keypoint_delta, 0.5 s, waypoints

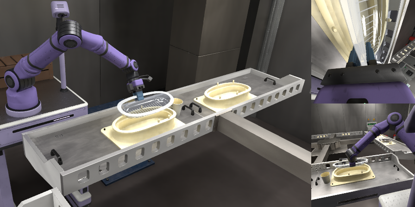R -36 777 1585, 34 84 -42, 54 -54 -64, 17. Camera 1850, 3 45 89, 100 -7 0

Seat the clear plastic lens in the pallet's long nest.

R503517497503494490485514512
